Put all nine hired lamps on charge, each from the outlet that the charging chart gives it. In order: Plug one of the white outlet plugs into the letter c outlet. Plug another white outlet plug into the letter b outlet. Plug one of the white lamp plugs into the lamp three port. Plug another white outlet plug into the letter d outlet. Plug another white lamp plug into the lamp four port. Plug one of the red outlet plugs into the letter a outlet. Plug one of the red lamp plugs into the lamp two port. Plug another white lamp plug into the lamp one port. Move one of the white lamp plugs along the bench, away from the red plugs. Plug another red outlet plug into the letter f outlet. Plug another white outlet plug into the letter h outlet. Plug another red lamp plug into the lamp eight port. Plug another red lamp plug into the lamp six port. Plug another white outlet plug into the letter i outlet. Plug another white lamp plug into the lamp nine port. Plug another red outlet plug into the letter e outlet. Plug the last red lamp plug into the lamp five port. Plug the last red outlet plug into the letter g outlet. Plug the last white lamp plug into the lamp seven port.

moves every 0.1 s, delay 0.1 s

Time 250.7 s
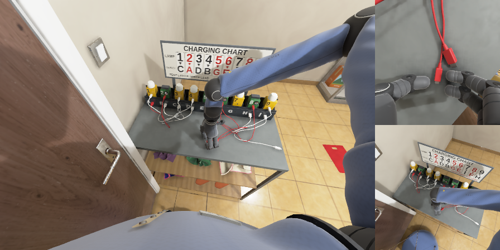C551 R528674361501600499533499405028t500474659i515525660m485525660e620534361

R497500511501505500500
R497499516501509500500
R498499518500512500500
R501499519500514500500
R503499519500514500500t500499500e505500498
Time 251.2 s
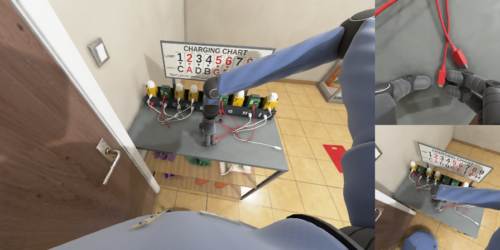C551 R527675368500600499518499402028t500475658i515525660m485525660e620536361

R506499518501513500500
R507499514501511500500
R508499506500507500500
R507500499
R505500496
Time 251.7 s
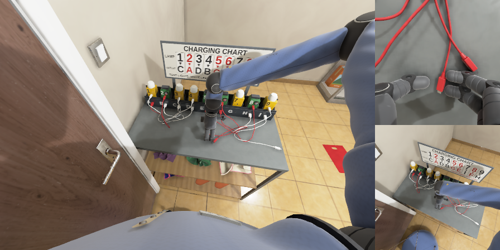C551 R531675375500600499500499400028t500474658i515525660m485524660e622536360

R504500495
R502500496t500500501
hold
hold
hold
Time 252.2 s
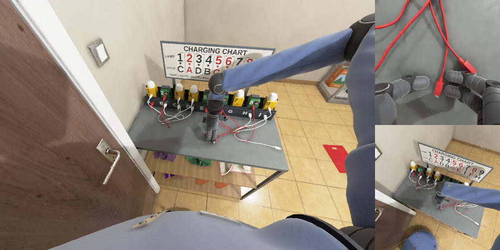C551 R533675374500600500499500400028t500474658i515524660m485524660e624536359

hold
hold
hold
R498498496495502500500t500503500i500497500m500497500
R498496495491503500500t500505500i500495500m500495500
R498496496493502500500
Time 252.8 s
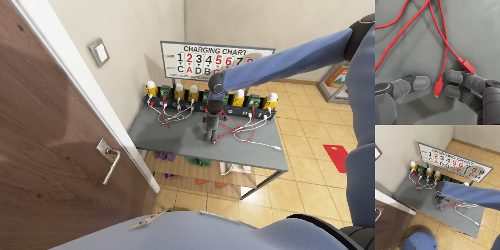C551 R533675374500600497498497400027t500474659i515524660m485524660e624536359

Rt500505498i500496499m500496499
Rt500510494i500492496m500492496
Rt500499500i500499500m500499500
Rt500499503i500499502m500499502
Rt500500504i500498503m500498503
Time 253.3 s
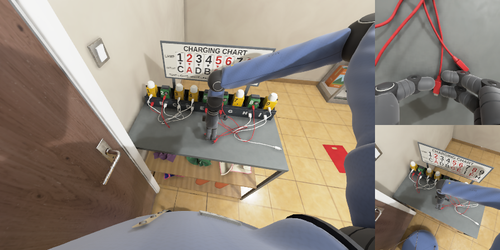C551 R532674373500600491496491400009t500484655i515516658m485516658e624536359

Ri500496501m500496501
Rt500505500i500495500m500495500
Rt500505500i500495500m500498500
Rt500500499i500495500m500500499
Rt500499499i500494499m500500499
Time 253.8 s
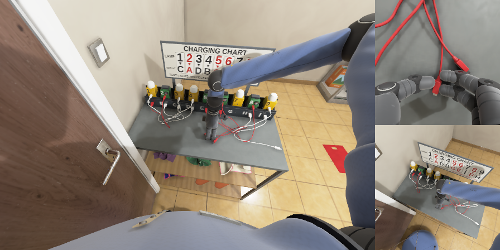C551 R532674373500600491496491400007t500484659i515513661m485514661e624536359

Rt500502498i500498498m500497498
hold
hold
hold
R499501500501501500500
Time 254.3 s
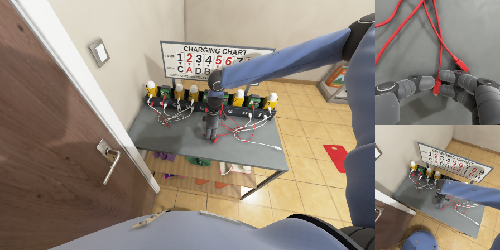C551 R532674373500600491496491400006t500484659i515511660m485514660e624536359

R499502500
R499502498
R498502496
R498502495
R498502494
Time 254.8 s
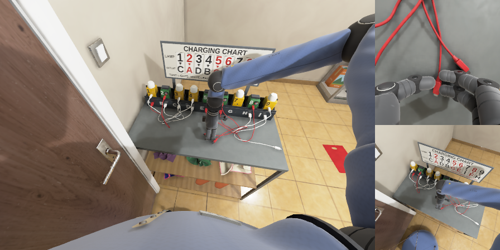C551 R532675373500600492495492400006t500485658i515512660m485514660e624537359

R499501494
R499501495
hold
hold
hold
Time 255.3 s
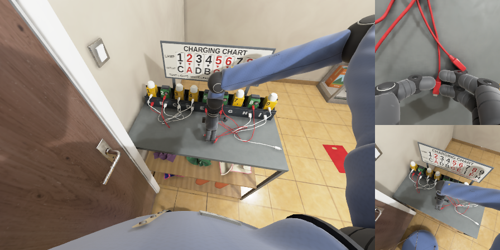C551 R532675371500600492495492400006t500485657i515512660m485514660e624537359

Rt500505499i500496499m500494498
R499499499i500495498m500494497
R499489499500502500500t500506498m500493497
R499478500500505500500e504487496
R498470507501516499500t500507497i500495497e503483496
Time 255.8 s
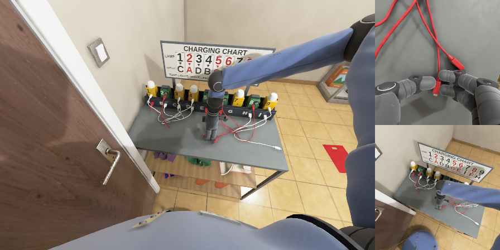C551 R532672371499600492493492401005t500485658i515511660m485514661e624536358

R496467515501528498500i500494497m500492496e504486496
R494471522501537498500e504491497
R494476525502541498500t500508496i500493496e501496499
R494480527502542498500e497498501
R494483527501543497500t500509496m500490495e495498503
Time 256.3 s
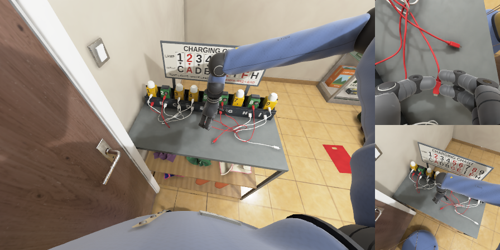C551 R530657381498600495438495422004t500486658i515511660m485514661e626529357

R494485528501543497500e491499505
R496486529501543497500t500510495i500492495e484487506
R498490532501540497500e484486506
R500492534501536497500t500510494i500491495m500488494e487496506
R503497533500526498500e490505506
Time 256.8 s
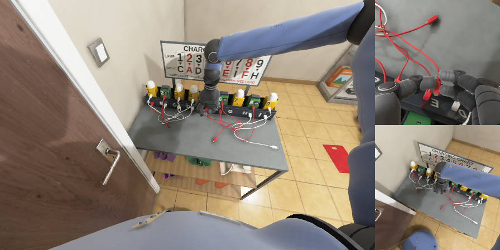C551 R529651398500600497401500489004t500486658i515511660m485514661e619524359

R505501531500516499500t500511493i500490494e492506505
R504502526501507499500
R502501518t500512493i500489494m500487493
R500499508501500500500
Rt500513492i500488493m500486492
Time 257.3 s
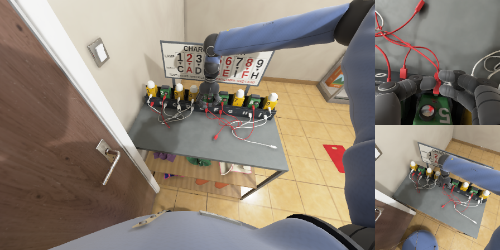C551 R531652412501600496400502510004t500486658i515511661m485514661e615526362

hold
Rt500514492m500485492
R499499500
Rt500515491i500487492m500484491
hold
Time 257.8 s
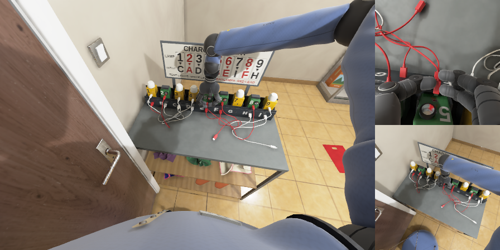C551 R531652412501600497400501510004t500486658i515511661m485514661e615526362

hold
hold
hold
hold
hold
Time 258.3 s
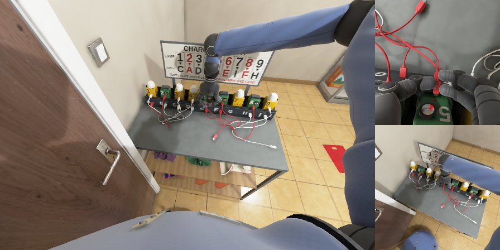C551 R531652412501600497400501510004t500486658i515511661m485514661e615526362

hold
hold
hold
hold
hold
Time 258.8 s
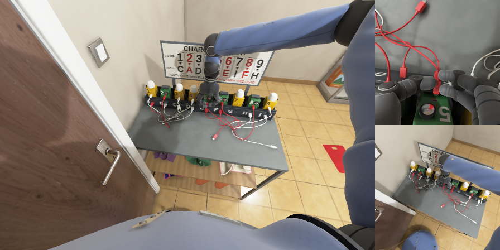C551 R531652412501600497400501510004t500486658i515511661m485514661e615526362

hold
R499498499501500499500
R499497500502500497500
R499496500503501496500
R499496501503501496500
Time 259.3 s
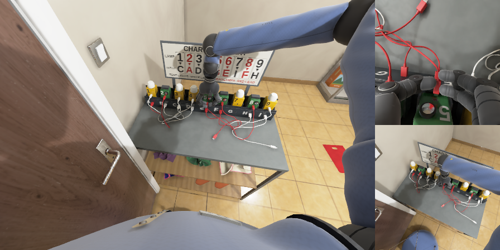C551 R531652413504600499401504510004t500486658i515511661m485514661e614525362

R499496502502500498500
R499497503
R500499504
R500499505
R500498505
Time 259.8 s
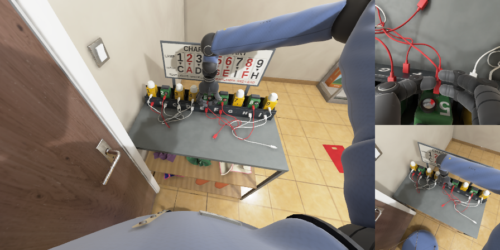C551 R531651415506600501401506510004t500486658i515511661m485514661e612524363

R500498505
R500499506
R500499508
R500498508
R499499499
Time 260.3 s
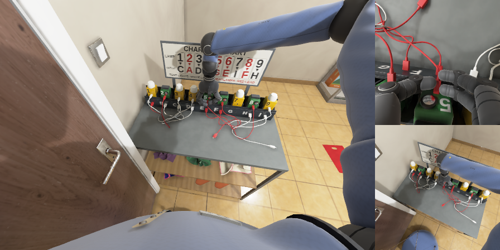C551 R532651417506600501401506510004t500486658i515511661m485514661e611525364

R499499499
hold
hold
hold
hold
R499498498e496497501
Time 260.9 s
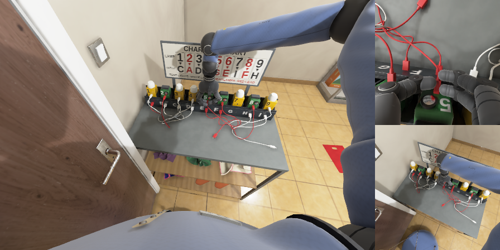C551 R532651416506600501401506510004t500486658i515511661m485514661e611525363

R499498497e497493500
Re498496500
hold
hold
hold
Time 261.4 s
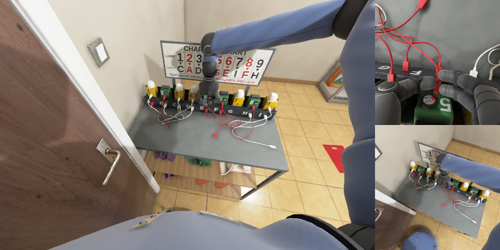C551 R532651416506600501401506510004t500486658i515511661m485514661e611522363

hold
Rt500509494i500494494m500490494
Rt500495500i500506498m500503497
Rt500487501i500514499m500511498
Rt500484502i500516500m500512499
Ri500512501m500510501
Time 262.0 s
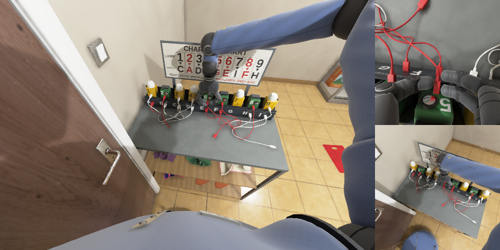C551 R532651416506600501401506510018t500479658i515519659m485520659e611522363

Rt500496500i500505501m500504501
Ri500501500
hold
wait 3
R498498497
R497495488
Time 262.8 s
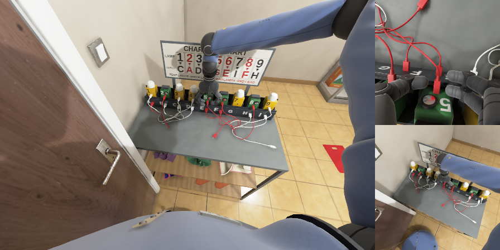C551 R532651415506600501401506510033t500472659i515526660m485527660e611522363

R496492479500497499500
R495490471500485500500
R494491466500472500500e510488493
R498494466500463500500e511487492
R501497467499459501500e513490491
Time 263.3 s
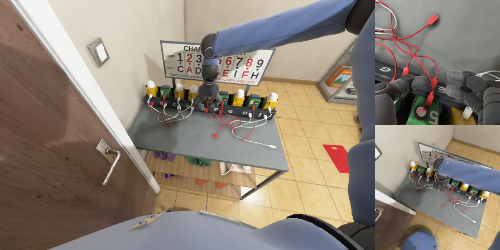C551 R530647402506600504402506482033t500472659i515526660m485527660e614518360

R505499469498458501500e516493490
R507501469498457500500e517495490
R507502470498458500500e517496490
R507503471498458500500e517495490
R508504471498457500500e515498491
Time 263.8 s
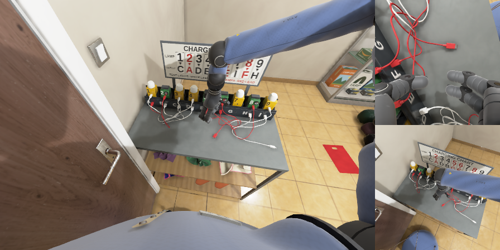C551 R533648386502600504445504417033t500472659i515526660m485527660e622513355

R509504473498457500500e515498491
R510507480498457500500e513499492
R510509487499457500500e510501494
R510513492499457499500e507504497
R510516495499457499500e504506499
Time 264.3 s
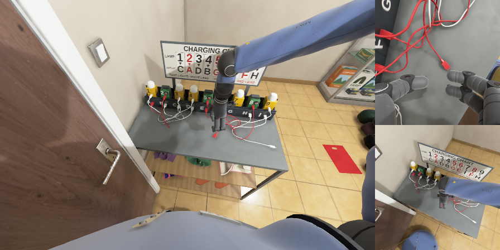C551 R539654375499600502531502405033t500472659i515526660m485527660e628511351

R508520497499459499500e508523501
R506522498499462499500e511530502
R505525497499469499500e504525504
R503524497500477500500e506525502
R502520496500487500500e510531500
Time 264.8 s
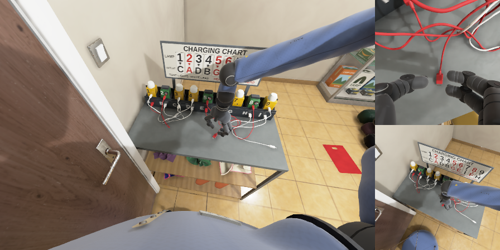C551 R542666374500600500581500442033t500472659i515526660m485527660e631523353

R502515496e509526499
R501508497
R499502499
hold
hold
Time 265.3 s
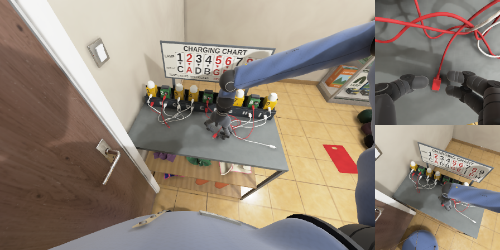C551 R543671373500600500583500445033t500472659i515526660m485527660e632529353

R498505497501502500500t500505500i500496500m500496500
R498510496501503500500t500506500i500495500m500495500
R498510496500502500500m500495500
R498506498t500503500i500495500m500495500
R499503499t500502500i500495500m500495500
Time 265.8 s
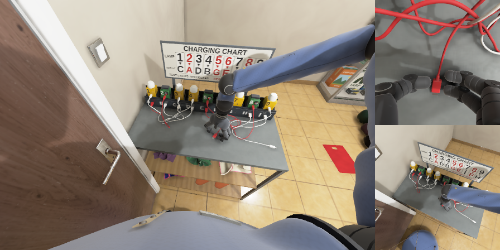C551 R543675372500600500582500442022t500477659i515522660m485522660e632532353

Rt500502500i500495500m500495500
Rt500503500i500495500m500495500
Rt500503500i500495500m500495500
Rt500504500i500496500m500496500
Rt500499500i500496500m500501500
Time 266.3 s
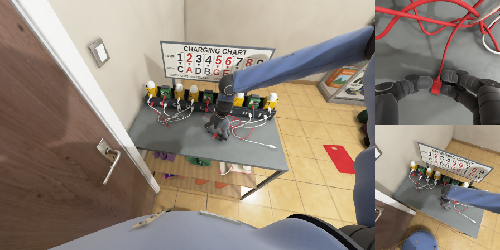C551 R543675372500600500582500442012t500480658i515515660m485515660e632533354

Ri500496500
Rt500505497i500496498m500496498
Rt500512495i500493496m500491496
Rt500516492i500489494m500487494
Rm500487494
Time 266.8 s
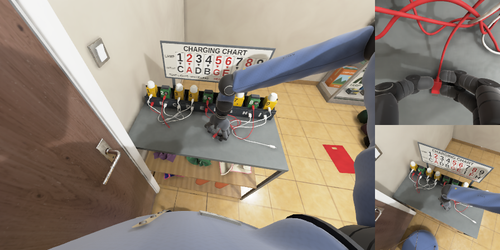C551 R543675372500600500582500442009t500483657i515512659m485515659e632533354

Rt500514492
hold
R498498499
R499488499
R500477499500503500500
R502466499500513500500
